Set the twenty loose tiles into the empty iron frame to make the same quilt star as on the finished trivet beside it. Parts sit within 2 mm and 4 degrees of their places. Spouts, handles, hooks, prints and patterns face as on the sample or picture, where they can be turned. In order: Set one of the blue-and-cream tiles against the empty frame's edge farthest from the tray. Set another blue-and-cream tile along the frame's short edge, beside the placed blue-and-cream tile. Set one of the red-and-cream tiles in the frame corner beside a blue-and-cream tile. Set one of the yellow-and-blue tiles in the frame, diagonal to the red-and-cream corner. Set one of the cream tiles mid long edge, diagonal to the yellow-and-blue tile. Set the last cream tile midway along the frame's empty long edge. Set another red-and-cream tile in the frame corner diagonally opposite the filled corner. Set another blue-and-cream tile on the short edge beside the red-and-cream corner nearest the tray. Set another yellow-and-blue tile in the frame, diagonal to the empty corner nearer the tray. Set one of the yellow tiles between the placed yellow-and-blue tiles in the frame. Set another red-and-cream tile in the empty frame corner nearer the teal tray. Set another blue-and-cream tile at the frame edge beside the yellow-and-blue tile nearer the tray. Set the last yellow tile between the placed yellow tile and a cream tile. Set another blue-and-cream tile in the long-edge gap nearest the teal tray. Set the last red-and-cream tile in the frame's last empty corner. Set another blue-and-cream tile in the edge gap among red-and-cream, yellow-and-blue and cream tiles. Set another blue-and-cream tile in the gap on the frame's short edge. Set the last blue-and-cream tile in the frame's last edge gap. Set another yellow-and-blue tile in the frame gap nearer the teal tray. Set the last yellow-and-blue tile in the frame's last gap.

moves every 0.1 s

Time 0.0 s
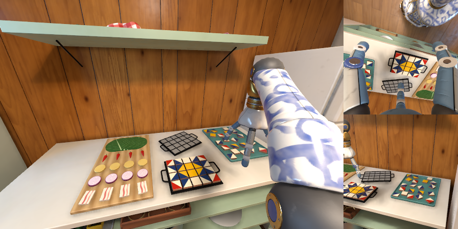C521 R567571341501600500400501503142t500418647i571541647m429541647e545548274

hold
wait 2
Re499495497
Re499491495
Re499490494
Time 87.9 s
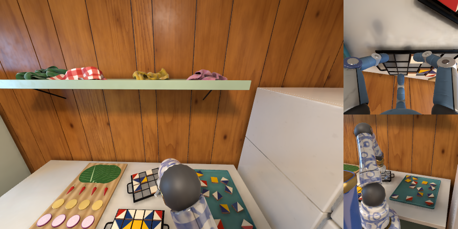C521 R490681388488591540403482513060t500463639i533519640m467519640e506570303

R544501478496506499500t500499501
R544501477497506498500
R545500478497505498500
R545500478496505499500
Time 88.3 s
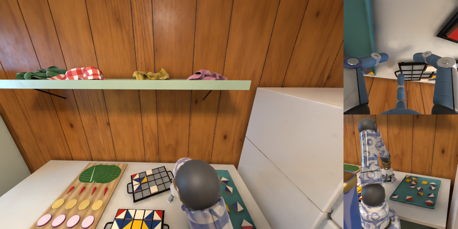C521 R510681378493593536404484522060t500462640i533519640m467519640e515563300

R544501478496505499500
R544501478496505498500
R545500478496505498500
R545500478497505499500
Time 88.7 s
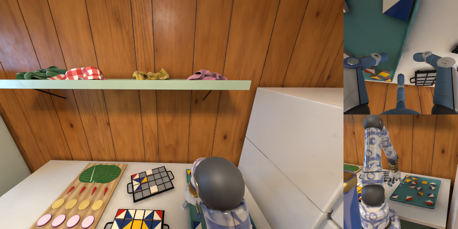C521 R530681368497595532405487530060t500462640i533519640m467519640e525559297

R545501478497505499500
R544503478496505499500e514496496
R542505478496505499500
R540506480497505499500
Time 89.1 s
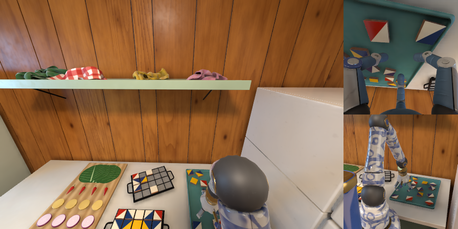C521 R549682358500596528408489537060t500462640i533519640m467519640e533556295

R535508483497504499500
R527509486497504499500
R518509491
R512507495499501499500
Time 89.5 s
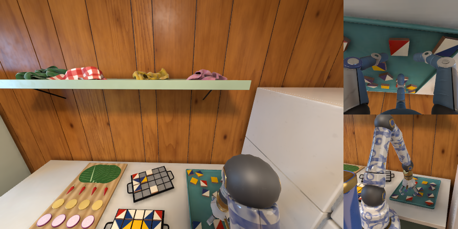C521 R560686353502597525410491542060t500462640i533519640m467519640e540557297

R506505497
R502502499
hold
R500500500
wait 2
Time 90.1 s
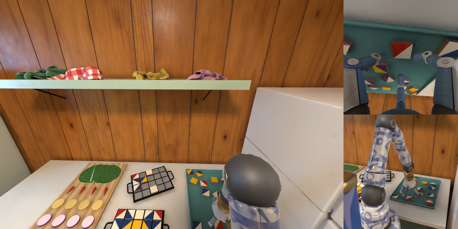C521 R561687353503597524410492542060t500462640i533519640m467519640e541557298

R499503500
R498507500
R498509500500500499500
R498509500
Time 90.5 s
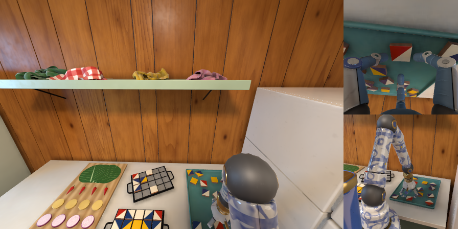C521 R560690353503597524409493542060t500462640i533519640m467519640e541559299

R499506500
R500504500
hold
hold
hold
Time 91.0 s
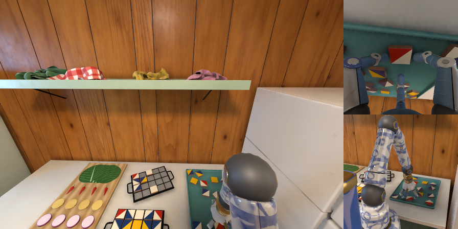C521 R560692353503597524409493542060t500462640i533519640m467519640e542559301

R500500500500501500500t500504495i496497494m504497494
R501501500t500505494
Ri496498494m504498494
R500501500i496498497m504498497
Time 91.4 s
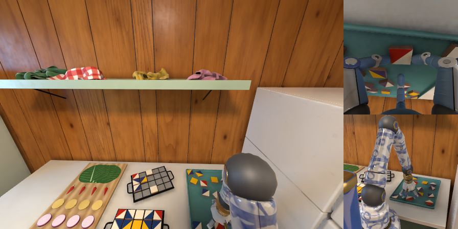C521 R560692353504597524410493543049t500467634i528516634m472516633e542560301

Rt500501499i496498499m504498499
Rt500501498
Rt500503499
R500499500t500501502i498498499m502499499
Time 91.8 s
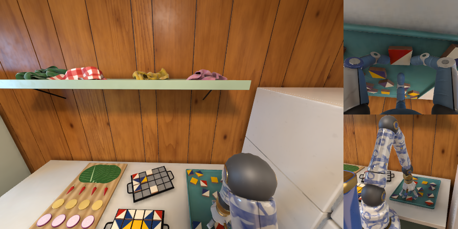C521 R560692353504597524410493543046t500467634i526516634m475514633e543560301

R500496500t500503502i495496497m504497498
R500493500t500505500i492494495m507496496
R498488501t500506498
R496485504500499500500t500508495i493493497m505497498
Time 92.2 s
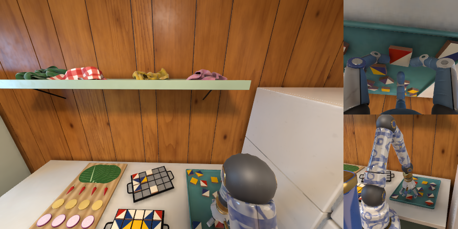C521 R559688353503597524410493542039t500466636i523516632m482511629e540558299

R489483510499498500500t500509494
R480484516499497500500i495491498
R471487524500495500500t500507496i496490497
R465491530500494500500t500506497m499501501e476507506
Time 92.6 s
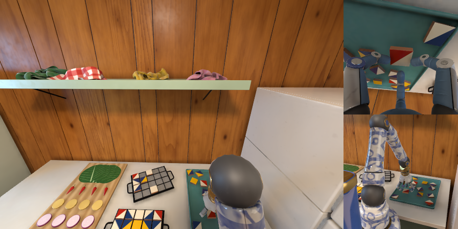C521 R550682362502597524407493537038t500467634i524517634m484509629e532558297

R461495533500494501500t500505497i496490496m498501501e474511511
R458498534500493501500e477513514
R458499535500493501500t500505498i497492497m498501501
R458499535500493501500
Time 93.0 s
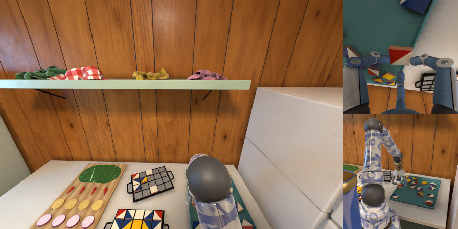C521 R531681377499597523404492528040t500466634i525516634m482511630e522563303

R458500535500493501500
R458500535500493501500t500506497
R458500535501493501500i495492496
R459500535501493501500m501500500
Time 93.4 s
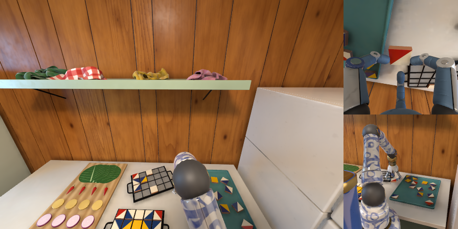C521 R512681392496597522402492517041t500466634i525516634m481511630e514572310

R461501533500494501500e483527517
R463503531500494501500
R468504527501494501500
R476505522501496501500
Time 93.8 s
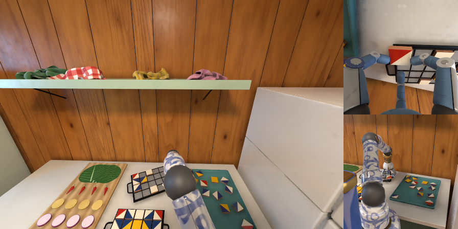C521 R497683405494598521401492509040t500466634i525516634m482511630e507584318

R483504515501497500500
R490504509
R495502504
R499501502
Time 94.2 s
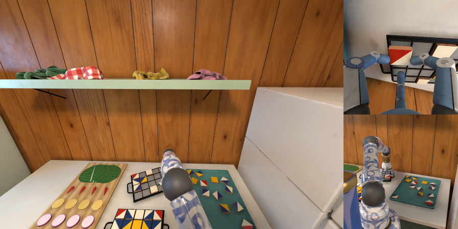C521 R493684408494597521401492507040t500466634i525516634m482511630e505590321

hold
R501499500500500501500
hold
hold
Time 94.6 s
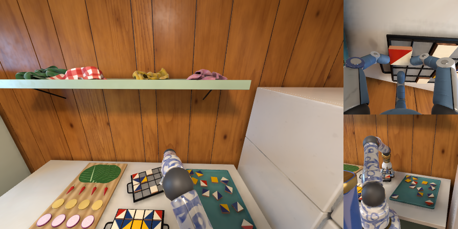C521 R493684408493597521401491507040t500466634i525516634m482511630e506590321

hold
R500503500
R501507499
R501509499500501499500
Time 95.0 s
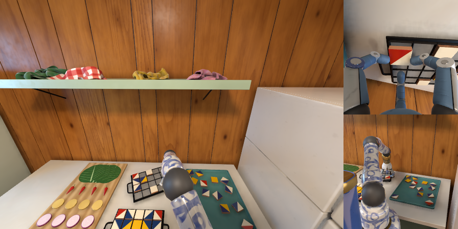C521 R493686408493597521401491507040t500466634i525516634m482511630e506590321

R500508500
R500506500
R501504500
R500502500
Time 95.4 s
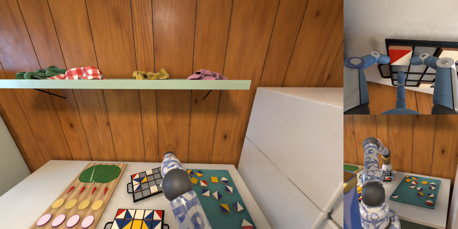C521 R493689408494597521401492508040t500466634i525516634m482511630e505592322

hold
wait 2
Rt500503499i498496498
R500499500t500500499i499500500
R500498500t500499500i501500500m499501500
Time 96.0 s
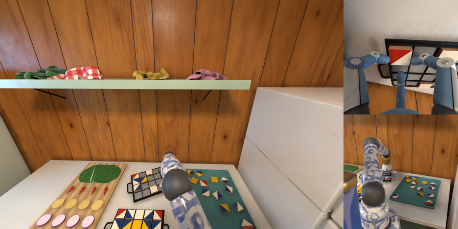C521 R493689408494597521401492508041t500466634i525516634m482511630e505592322

R500497500t500498502i502501500m498501500
R501496499t500497504i503501500m497502500
R501494499t500496506i506503505m490505505
R502491500t500496506i506503506m488507509
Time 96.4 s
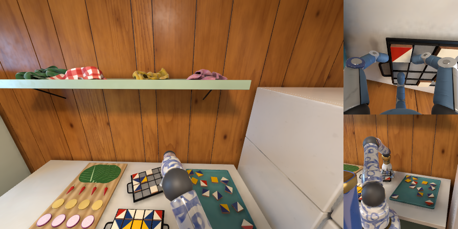C521 R493687408494597521401492508051t500462639i530518637m476514633e506591322

R506489501499499500500t500496504m489506508
R515488502500498500500t500498501i502500502
R525488502500497500500t500501499
R537490503500496500500
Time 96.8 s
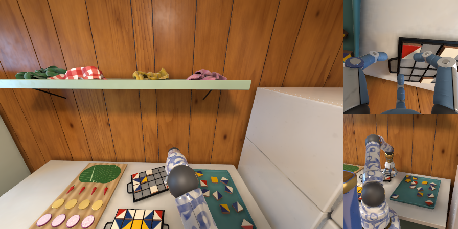C521 R501682409493598521400492504061t500461641i533519640m468519639e510588322

R546493504501494500500t500503498e524491505
R551497505501493500500e527494506
R553499505500494500500t500500499e530497507
R554500505500494500500t500499500e531500508
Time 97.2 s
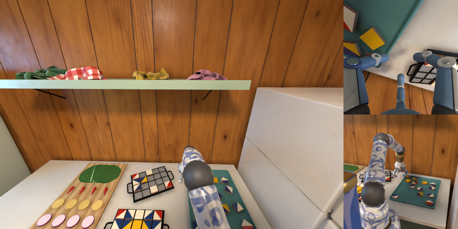C521 R524681411491597521400492495060t500462639i533519640m468519639e522585324

R554500505501494500500e531501507
R554500504501493500500e532504507
R554499504501493500500
R554499505501494500500
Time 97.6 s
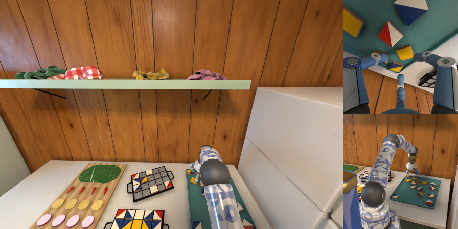C521 R547681413488597521402491484060t500462639i533519640m468519639e536586327

R554500505500494500500
R554501504500493500500
R553501505501494500500
R551503504501494500500
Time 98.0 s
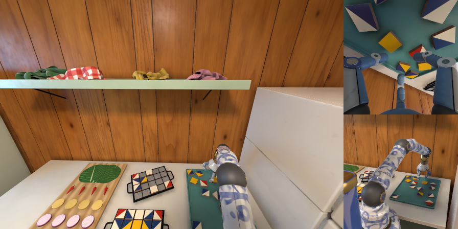C521 R571681416486597519404491475060t500462639i533519640m468519639e552593331

R548506504501494500500
R542508504501495499500
R533509503501496499500
R522508502501498500500
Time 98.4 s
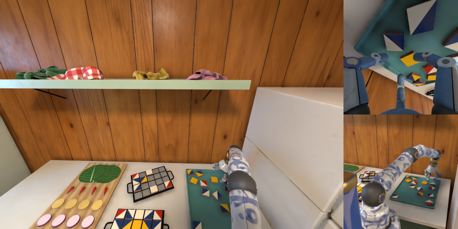C521 R588685417485597519406492467060t500462639i533519640m468519639e564605332

R514507501501499500500
R507504501
R502502500500500500500
R500500500
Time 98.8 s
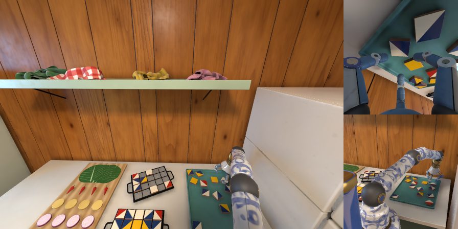C521 R590686418484597519406492467060t500462639i533519640m468519639e567609333

hold
hold
R501504500
R502508500
R502511499
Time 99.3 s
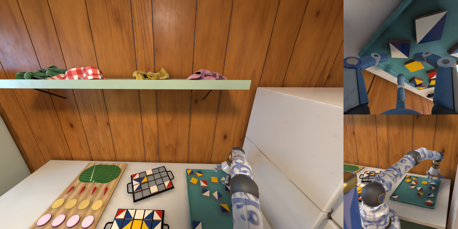C521 R591688418485597519406492467060t500462639i533519640m468519639e567610333

R501511499
R501508500
R500505501
R500503500
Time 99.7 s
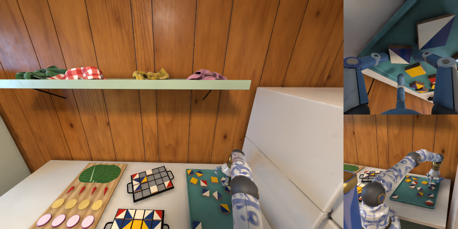C521 R591692417485597519406492467060t500462639i533519640m468519639e568612333

hold
hold
hold
Rt500504496i495497494m504497494
R500501500t500506494
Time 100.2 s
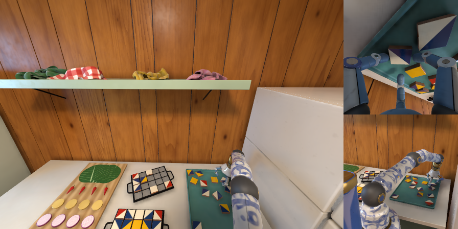C521 R591692417485597519406492467054t500464637i530517637m470517636e568612333

Ri496498494m504498494
Ri496498497m504498498
R500500500
Rt500501499
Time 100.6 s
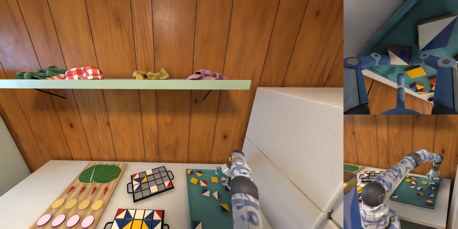C521 R591693417485597519406492467046t500467634i526516633m474515633e568612333

Rt500501501
R500499500t500501502i497497498m503498498
R500496500t500504501i494495497m506496497
R499492500t500505499i493494496m507496496
